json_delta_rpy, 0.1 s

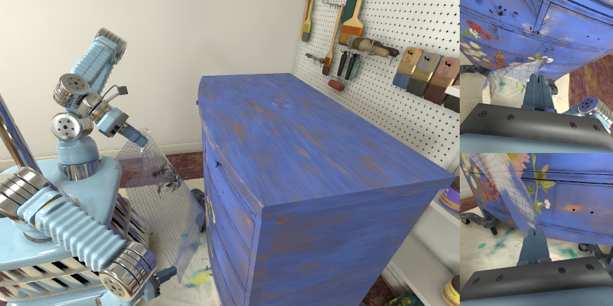R 392 -231 272, 87 44 -21, 48 -86 17, 1. L 357 -94 770, 71 -14 -69, -4 -99 16, 2. Camera 468 -759 1147, 20 81 -55, 97 -23 3

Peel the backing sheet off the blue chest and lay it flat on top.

{"right": {"position": {"x": 6.1, "y": -8.6, "z": 13.5}, "rotation": {"roll": -3.7, "pitch": -0.4, "yaw": 1.3}, "grip": 0.00}, "left": {"position": {"x": 4.8, "y": 21.6, "z": 0.8}, "rotation": {"roll": -2.5, "pitch": 0.7, "yaw": 3.1}, "grip": 0.00}}
